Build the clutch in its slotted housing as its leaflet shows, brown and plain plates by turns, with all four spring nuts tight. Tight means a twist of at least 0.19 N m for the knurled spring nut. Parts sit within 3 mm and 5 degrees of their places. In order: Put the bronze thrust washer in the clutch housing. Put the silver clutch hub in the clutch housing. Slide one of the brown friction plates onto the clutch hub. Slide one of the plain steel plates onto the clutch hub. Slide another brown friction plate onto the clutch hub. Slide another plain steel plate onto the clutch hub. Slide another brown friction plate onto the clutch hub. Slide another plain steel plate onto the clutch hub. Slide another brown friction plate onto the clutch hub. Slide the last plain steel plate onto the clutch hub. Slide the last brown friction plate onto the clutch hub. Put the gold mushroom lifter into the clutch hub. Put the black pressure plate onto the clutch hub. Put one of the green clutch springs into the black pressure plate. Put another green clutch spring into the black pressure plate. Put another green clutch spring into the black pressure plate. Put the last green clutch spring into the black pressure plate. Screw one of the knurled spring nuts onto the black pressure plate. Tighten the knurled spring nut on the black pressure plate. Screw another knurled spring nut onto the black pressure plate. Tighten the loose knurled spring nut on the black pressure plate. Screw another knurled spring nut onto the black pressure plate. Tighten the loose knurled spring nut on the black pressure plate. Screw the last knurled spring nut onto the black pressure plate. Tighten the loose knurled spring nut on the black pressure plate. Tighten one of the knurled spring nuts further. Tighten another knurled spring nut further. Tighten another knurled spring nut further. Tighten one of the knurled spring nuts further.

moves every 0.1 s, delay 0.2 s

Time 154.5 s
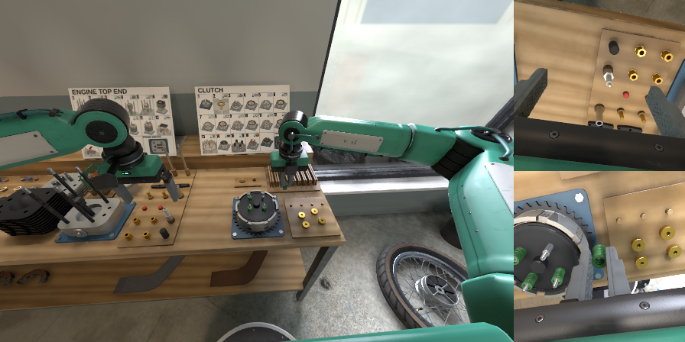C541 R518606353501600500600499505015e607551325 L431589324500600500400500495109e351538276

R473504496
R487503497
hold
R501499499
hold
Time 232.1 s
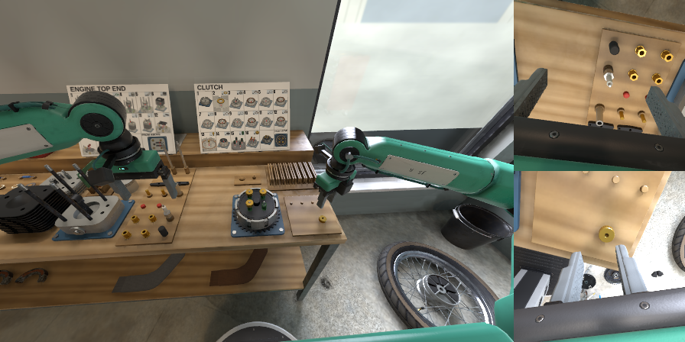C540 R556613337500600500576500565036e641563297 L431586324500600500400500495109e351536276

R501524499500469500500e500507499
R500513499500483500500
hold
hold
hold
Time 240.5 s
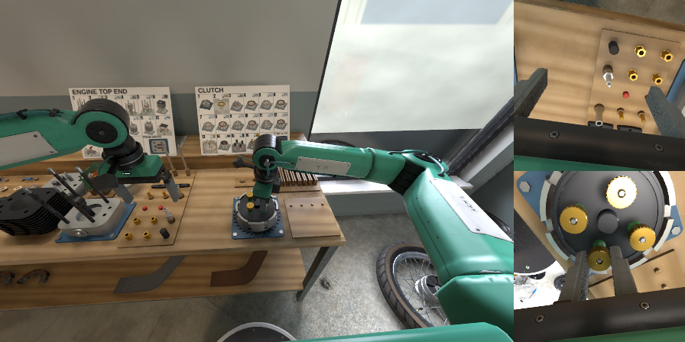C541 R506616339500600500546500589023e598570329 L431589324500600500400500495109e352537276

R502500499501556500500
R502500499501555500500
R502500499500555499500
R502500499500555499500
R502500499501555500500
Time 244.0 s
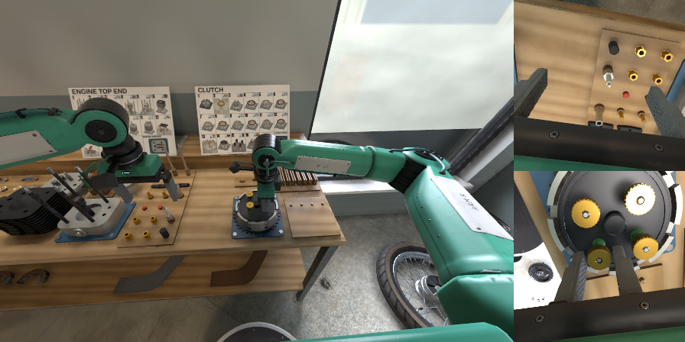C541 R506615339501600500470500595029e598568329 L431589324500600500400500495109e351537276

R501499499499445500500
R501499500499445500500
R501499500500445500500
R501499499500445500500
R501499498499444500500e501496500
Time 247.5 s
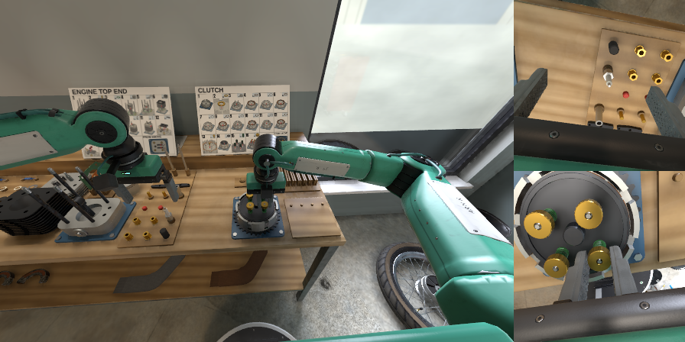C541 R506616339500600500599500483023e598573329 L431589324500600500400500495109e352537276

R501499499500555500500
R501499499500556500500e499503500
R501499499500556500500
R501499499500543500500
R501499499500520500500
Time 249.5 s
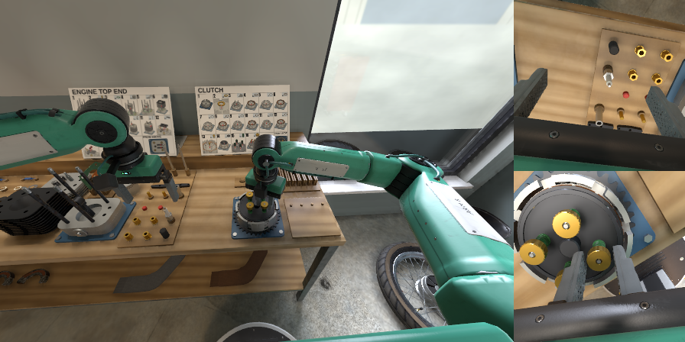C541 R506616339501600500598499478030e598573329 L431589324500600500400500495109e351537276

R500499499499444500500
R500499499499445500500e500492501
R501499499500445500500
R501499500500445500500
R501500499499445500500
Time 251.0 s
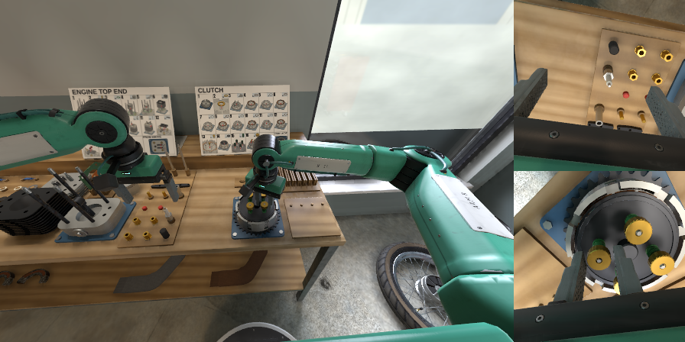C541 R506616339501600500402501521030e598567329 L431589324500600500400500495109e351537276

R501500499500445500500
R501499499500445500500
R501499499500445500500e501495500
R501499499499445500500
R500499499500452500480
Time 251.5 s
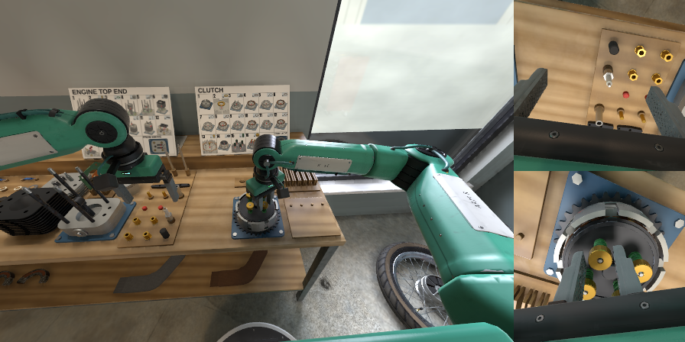C541 R506616339500600501433500426030e599565329 L431589324500600500400500495109e351537276

R500499499500491500500
R501499499500533500500
R501499499501552500500
R501499499501555500500
R501499499500555500500
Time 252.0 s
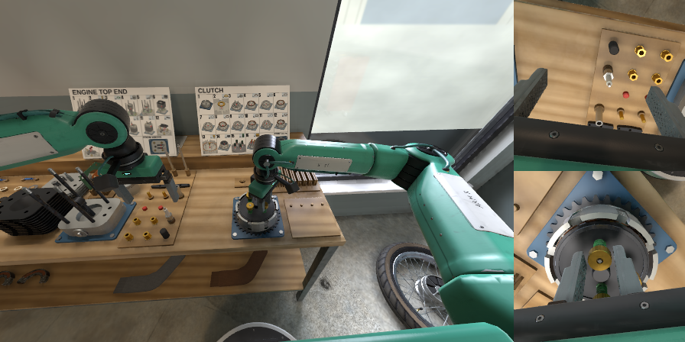C541 R506616339500600501428501430030e599566329 L431589324500600500400500495109e351538276

R501500499500555500500
R501500499500555500500e501501500
R501500499501555501500
R501500500501556500500
R501499500500556500500
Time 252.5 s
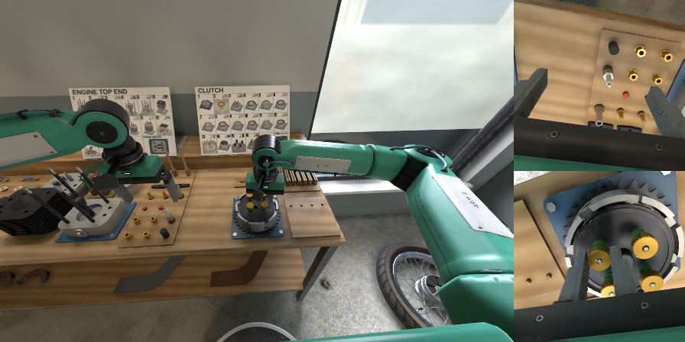C541 R506616339501600500404500526024e598567329 L431589324500600500400500495109e351538276

R501500499501555501500
R501500499501555501500
R501499500501555500500
R501499500501555500500
R501500499501556500500
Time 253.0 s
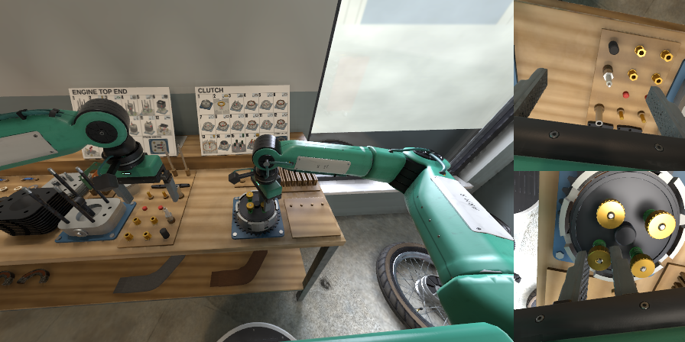C541 R506616339501600500475500597023e598569329 L431589324500600500400500495109e351537276

R501500499501556500500e500501500
R501500499501555500500
R501500500501555500500
R501500500501555500500
R502500499501555500500
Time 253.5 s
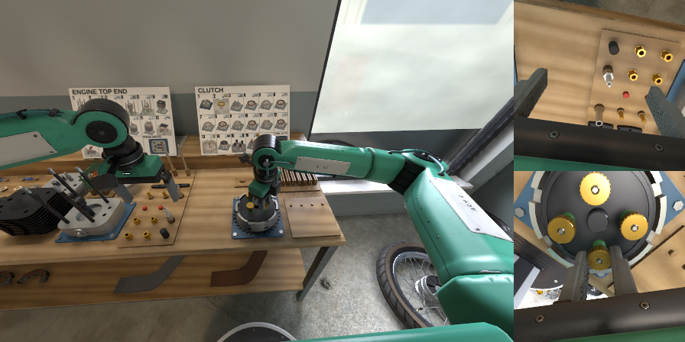C541 R506616339500600500571500570023e598570329 L431589324500600500400500495109e351537276

R501500499501555499500
R501500499501555499500
R501500499501555500500
R501500499500556500500
R501500499500556500500
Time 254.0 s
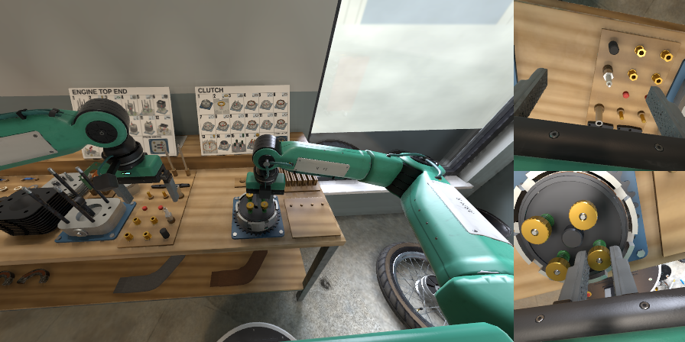C541 R506616339500600500596500474023e598573329 L431589324500600500400500495109e351537276

R501500499500555500500
R501500499500555500500e499502500
R501500499500551500500
R501500499500532500500
hold
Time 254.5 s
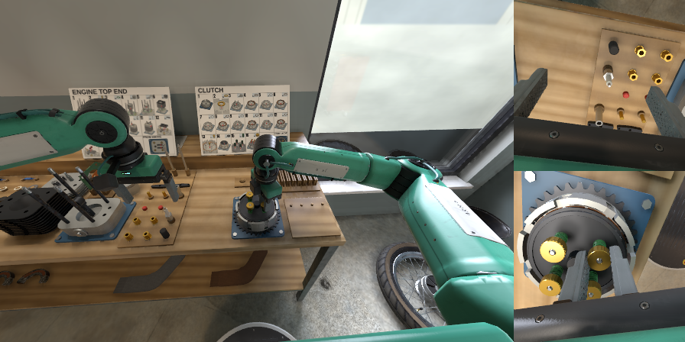C541 R506616339500600500522500402023e598575328 L431589324500600500400500495109e351537276

R501500499500502499500
hold
hold
R501500499500500500514
R501500499500500500506
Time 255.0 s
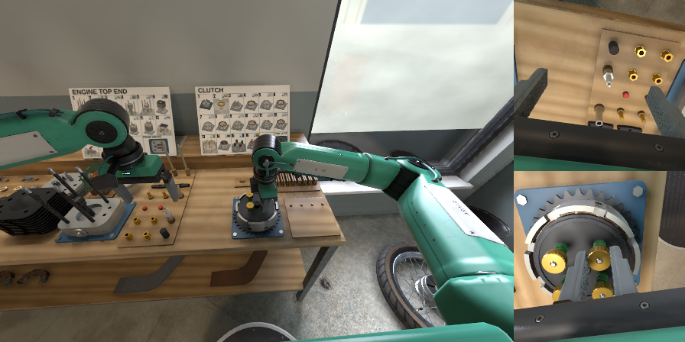C541 R506616339501600500517500401023e597575329 L431589324500600500400500495109e351537276

R501499499500496500500
R501499499500476500500
R501499499500455500500
R500499499500447500500
R500499499500445500500
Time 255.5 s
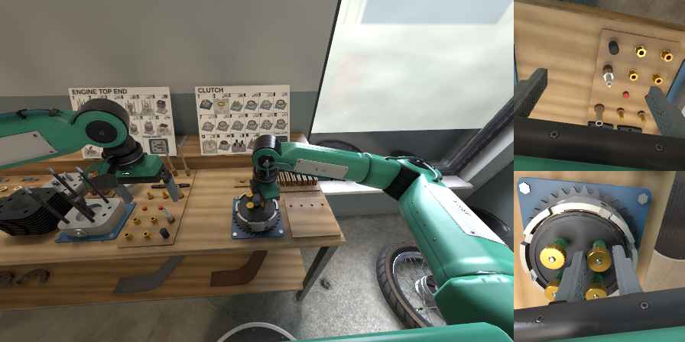C541 R506616339501600500550500413029e598574329 L431589324500600500400500495109e351537276

R501499500500445500500
R501499500500445500500
R501499499500445500500
R501499499499445500500
R501499499499445500500
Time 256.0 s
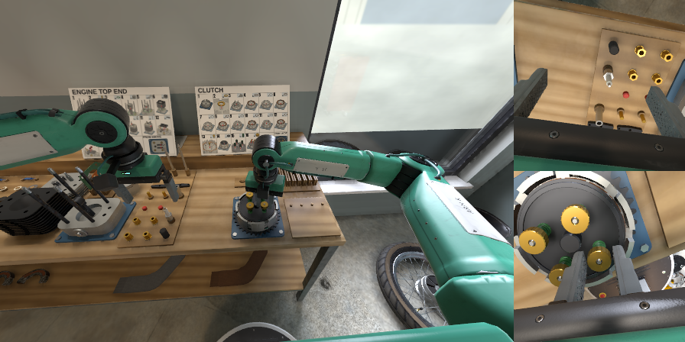C541 R506616339501600501600499499029e598572329 L431589324500600500400500495109e351537276

R501499499500444500500
R501499499500444500500
R501499499500445500500
R501499499499445500500
R501499499499445500500
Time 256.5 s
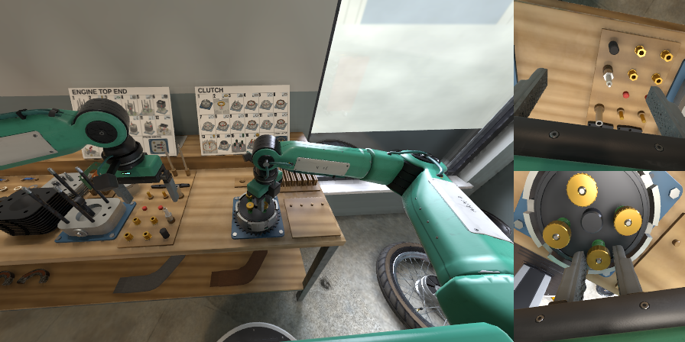C541 R506616339501600501550499586029e598570329 L431589324500600500400500495109e351537276

R500499499500445500500e502495500
R500499499500445500500
R501500499499445500500
R501500499499445500500
R501499500500445500500
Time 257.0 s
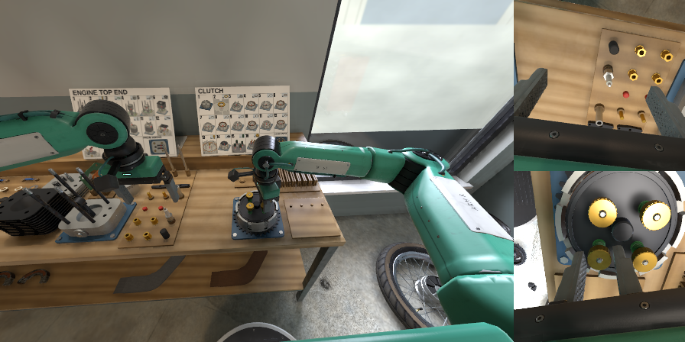C541 R506617339501600500451500587029e598569329 L431590324500600500400500495109e351538276

R501499499500445500500
R501499499500445500500
R501499499499444500500
R500499499499444500500
R500499499500445500500
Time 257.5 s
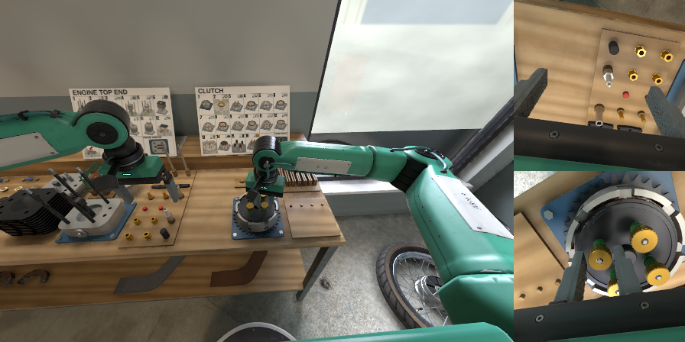C541 R506617339500600500400500501029e599567329 L431590324500600500400500495109e351538276

R501499499500445500500
R501499499500445500500
R501499499500445500500
R501499499500452500480
R501499499500491500500
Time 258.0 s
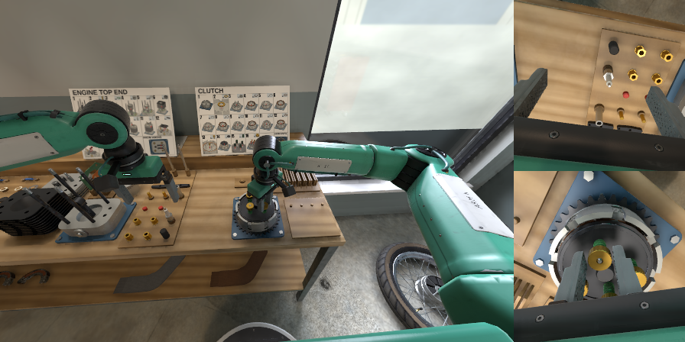C541 R506617339500600500449500414029e599566329 L431590324500600500400500495109e351538276

R501500499500533500500e497497501
R501500500500552500500
R501500500500555500500
R501500500501556500500
R501500500501556500500
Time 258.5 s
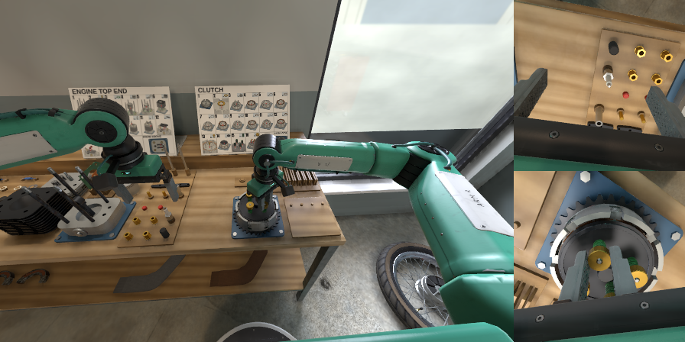C541 R506616339500600500416500446023e599565329 L431589324500600500400500495109e351537276

R501500500501555500500
R501500500501555500500
R501500500501556500500
R501500500501556500500
R501500500501555500500
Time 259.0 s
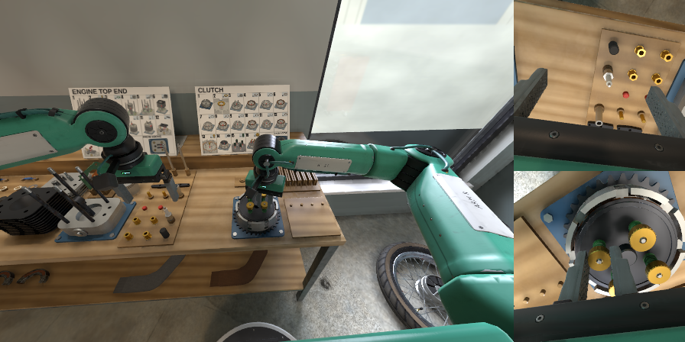C541 R506616339500600500411500546023e598567329 L431589324500600500400500495109e351537276

R502500500501555500500
R502500500501555500500
R502500500501555500500
R502500500501556500500
R502500499501556500500
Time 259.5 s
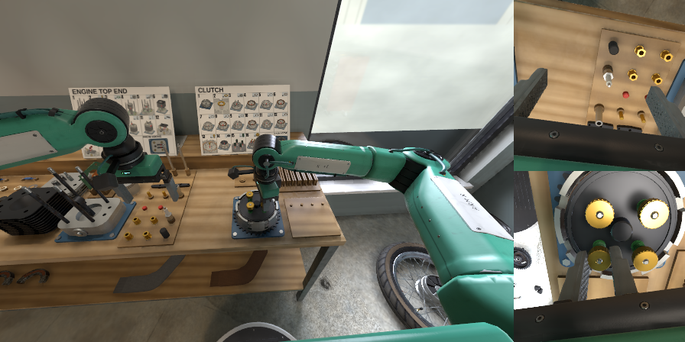C541 R506616339500600500495500600023e598569329 L431589324500600500400500495109e352537276

R502500499501555500500e498501500
R502500499501555499500
R502500500500556499500
R502500500500556500500
R502500499501555500500
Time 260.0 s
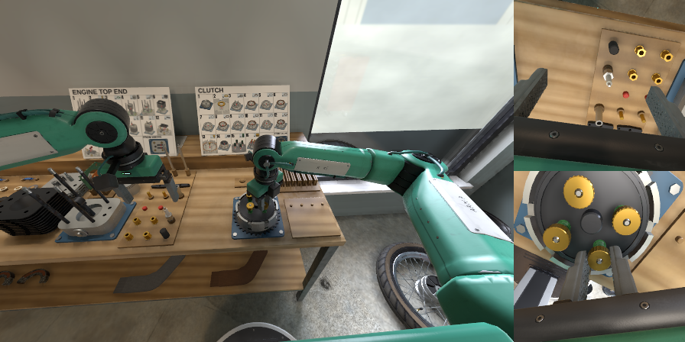C541 R506616339500600500584500554023e598571329 L431589324500600500400500495109e352538276

R501500499501555499500
R501500499500556499500
R502500499500556499500
R502500500501555499500
R502500499501555499500e499503500
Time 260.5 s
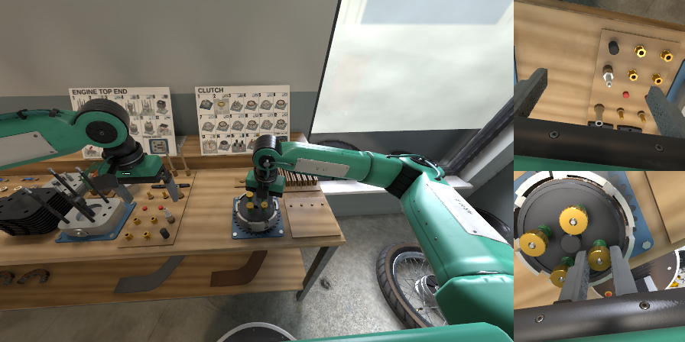C541 R506616339500600500583500445023e598574329 L431589324500600500400500495109e352537276

R501500499500556500500
R501500499500552500500
R501500500500532500500
R501500500500511500500
hold
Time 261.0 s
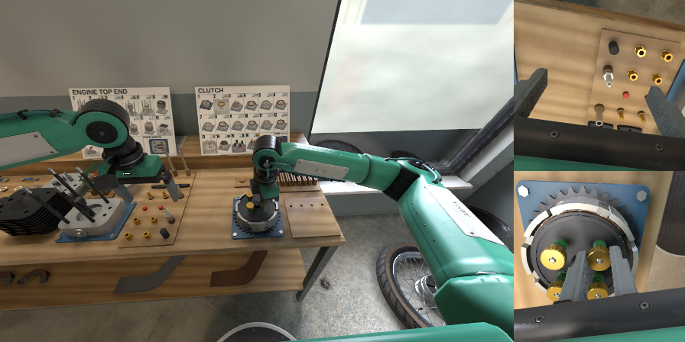C541 R506616339500600500519500402023e597576328 L431589324500600500400500495109e351538276

hold
R501500500500500500515
R501500500500500500507
hold
hold
hold
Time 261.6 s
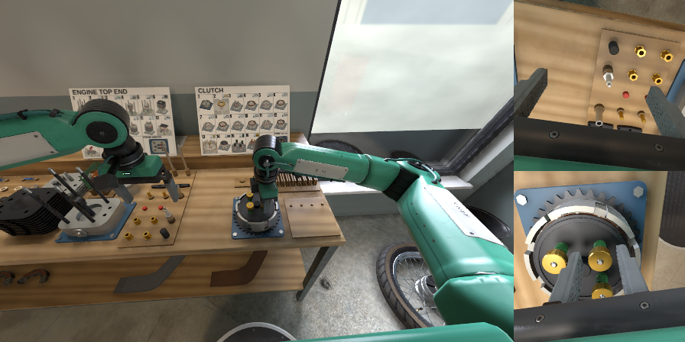C541 R506617339500600500517500402030e597576328 L431589324500600500400500495109e351538276

hold
R501499499501493500500
R501498499500480500500
R501497499500466500500
R500496499500454500500
R500495499500448500500
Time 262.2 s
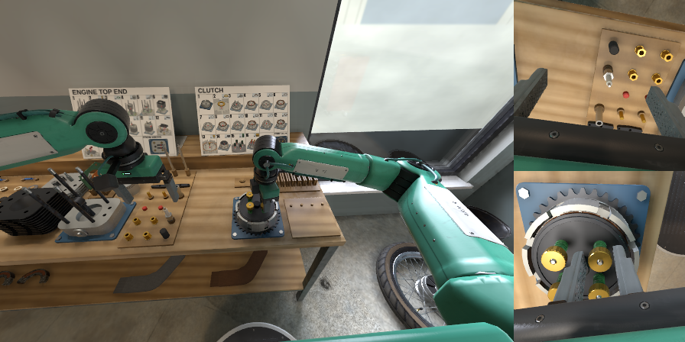C541 R506616339500600500537500407030e598575328 L431589324500600500400500495109e351538276

R500494499500447500500
R501494499500447500500
R501494499500446500500
R501494499500446500500
R500494500500446500500
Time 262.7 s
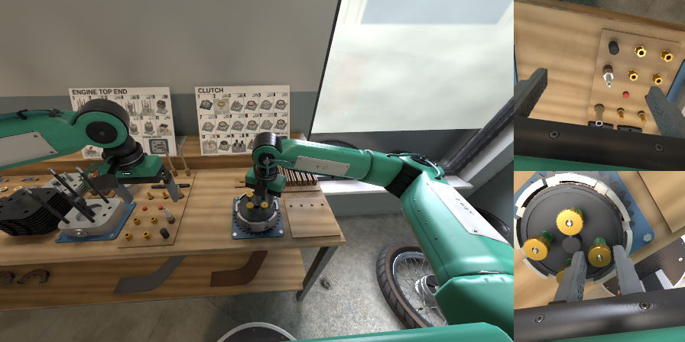C541 R506614339500600500598500479030e598572329 L431589324500600500400500495109e351538276

R499494501500446500503
R497494502500447500500
R494495504500447500500
R491497508499446500500
R488499511499446500500e487495505
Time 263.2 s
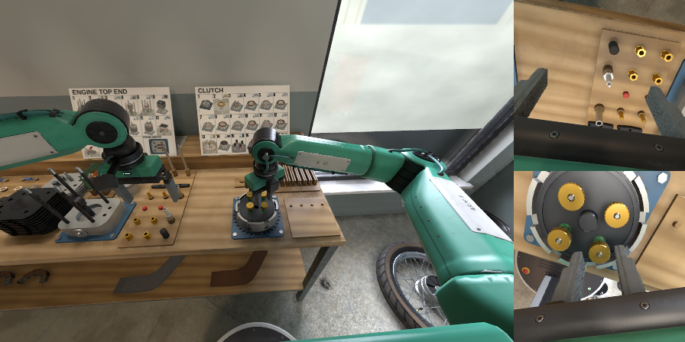C541 R504611340500600501569499572033e596569330 L431589324500600500400500495109e351538276

R484499514500446500500e484492506
R483499514501446500500e481496506
R485499512500446500500e483497505
R489500510500447501500
R493501507500447501500
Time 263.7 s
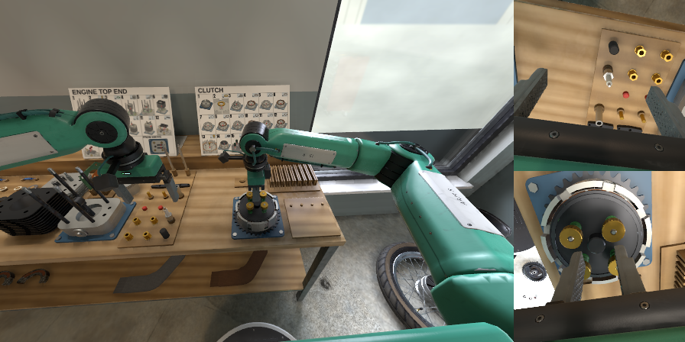C541 R496610348501600500464500593033e587565333 L431589324500600500400500495109e352537276

R496503504500446500500
R498504502500446500500
R499505500500446500500
R500505499500446500500
R501504499500446500500
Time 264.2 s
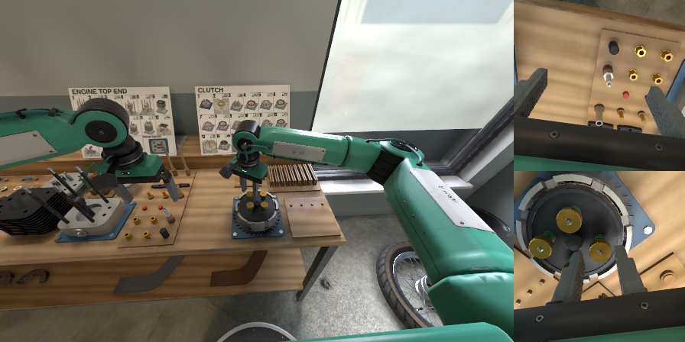C541 R493612350500600500404500529033e585565334 L431589324500600500400500495109e352537276

R501504499500447500500
R501504499500447500500
R501504499500446500500
R501503499500451500500
R501501499500460500500
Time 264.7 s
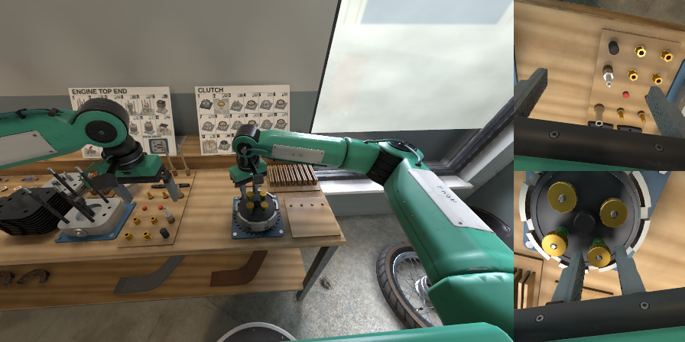C541 R493615350500600500433500426033e585565333 L431589324500600500400500495109e352537276

R501500499500485500477
R501500499500522500500
R501500499500547500500
R501500499500555501500
R501500499500556501500
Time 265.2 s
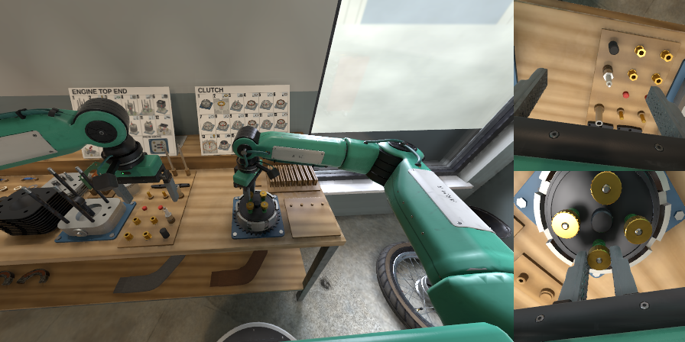C541 R493616350500600500439500421023e585566333 L431589324500600500400500495109e351537276

R501500499500556500500
R501500499500555500500
R501500499501555500500
R501500499501555501500
R501500499500555501500
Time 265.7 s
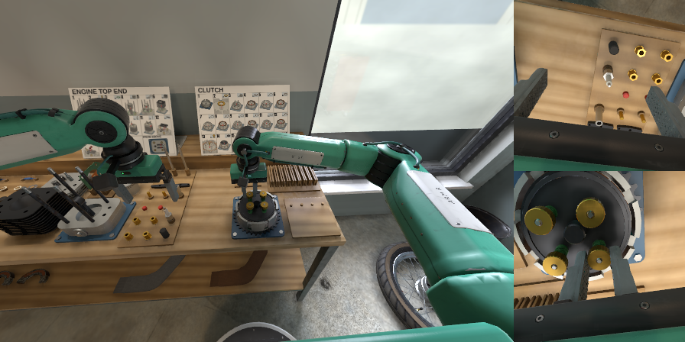C541 R493616350500600500401500513023e585567333 L431589324500600500400500495109e351537276

R501500499500556501500
R501500499501556500500
R501500499501555500500
R501500499500555500500
R501500499500555500500
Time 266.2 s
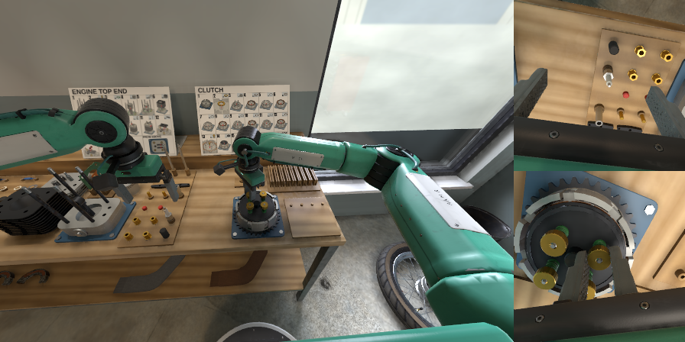C541 R493616350500600500462500593023e585570333 L431589324500600500400500495109e352537276

R501500499501555500500
R501500499501555500500
R501500500501556500500
R501500500500556500500
R501500500500555500500
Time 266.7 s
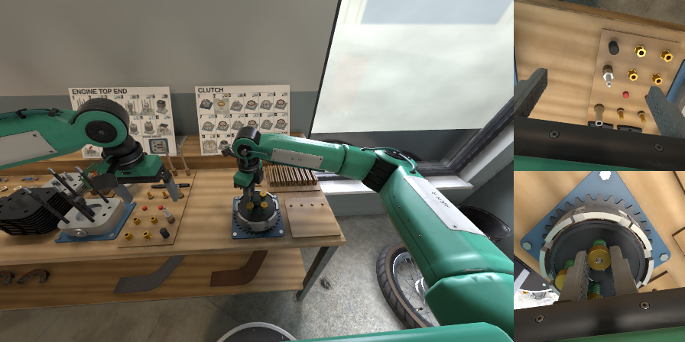C541 R493616350500600500569500572023e584572333 L431589324500600500400500495109e352537276

R501500499501555500500
R501500499501556500500
R502500499500556500500
R502500499500555500500
R502500499500555500500e500493501
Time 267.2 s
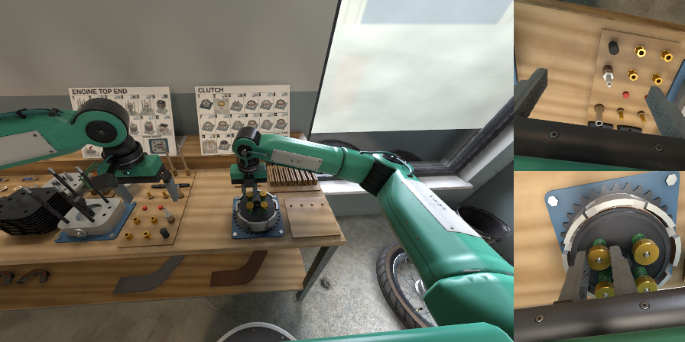C541 R493616350500600500599500486023e584576333 L431589324500600500400500495109e352537276

R501500499500555500500
R502500499500556500500
R502500499500556500500
R502500499500543500500
R502500499500521500500
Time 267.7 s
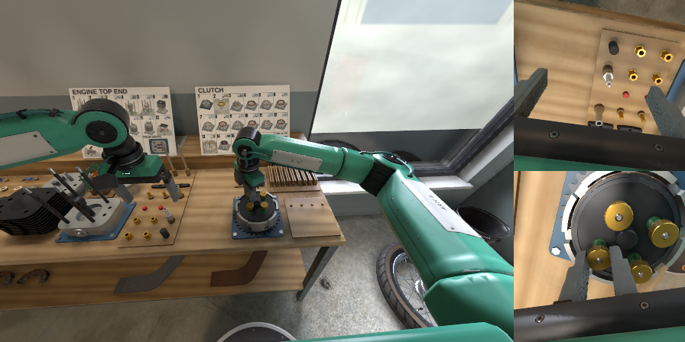C541 R493616350500600500538501407023e584576332 L431589324500600500400500495109e352537276

hold
hold
R501500499500500500514
R501500499500500500507
hold
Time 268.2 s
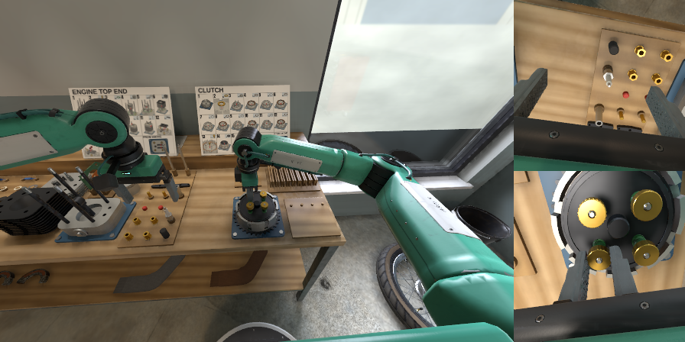C541 R493616350500600501510501400023e584576332 L431589324500600500400500495109e352537276

hold
R501499499500497500500
R501498499500486500500
R501498499500472500500
R501497499500458500500
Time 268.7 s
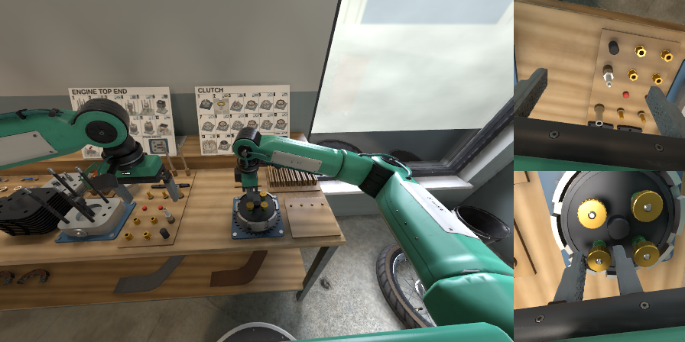C541 R493616350500600500514500401030e584576332 L431589324500600500400500495109e351537276

R501495499500449500500
R501494499500445500500
R501494499500445500500
R501494499500445500500
R501494499500444500500
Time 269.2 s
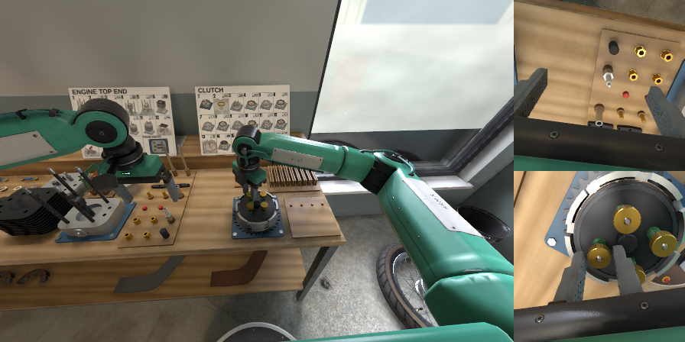C541 R493614350500600500585500447030e584572333 L431589324500600500400500495109e351537276

R501494499500444500500
R501494498500445500503
R501495497500445500500
R501495496500444500500
R501495493500444500500
